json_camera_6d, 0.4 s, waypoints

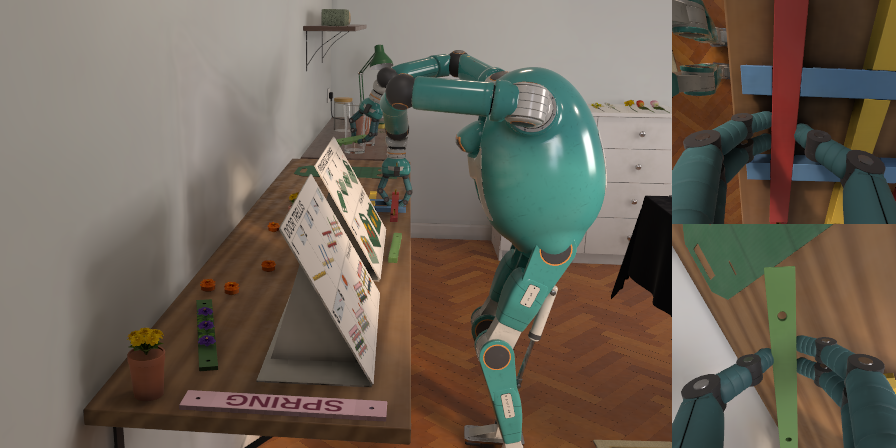R 78 -307 2639, -41 82 40, 77 55 -32, 16, tips 0 -17 144, 12 17 146, -12 16 146. L 186 -66 2361, -1 96 26, -100 -4 9, 16, tips 0 17 145, 12 -17 146, -12 -17 146. Base. Camera 582, 1 -96 -27
{"right": {"position": [0.078, -0.307, 2.639], "rotation": [0.482, -0.179, 0.858, 0.773, 0.548, -0.320], "gripper": 0.016, "thumb": [0.000, -0.017, 0.144], "index": [0.012, 0.017, 0.146], "middle": [-0.012, 0.016, 0.146]}, "left": {"position": [0.186, -0.066, 2.361], "rotation": [-0.092, 0.260, -0.961, -0.996, -0.035, 0.085], "gripper": 0.016, "thumb": [0.000, 0.017, 0.145], "index": [0.012, -0.017, 0.146], "middle": [-0.012, -0.017, 0.146]}, "base": [0.000, 0.000, 0.000]}

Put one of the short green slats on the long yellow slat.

{"right": {"position": [0.078, -0.307, 2.639], "rotation": [0.482, -0.179, 0.858, 0.773, 0.549, -0.320], "gripper": 0.001, "thumb": [0.000, 0.004, 0.135], "index": [0.012, 0.000, 0.139], "middle": [-0.012, -0.001, 0.139]}, "left": {"position": [0.186, -0.067, 2.361], "rotation": [-0.092, 0.260, -0.961, -0.996, -0.034, 0.086], "gripper": 0.025, "thumb": [0.000, 0.022, 0.145], "index": [0.012, -0.022, 0.146], "middle": [-0.012, -0.022, 0.146]}, "base": [0.000, 0.000, 0.000]}
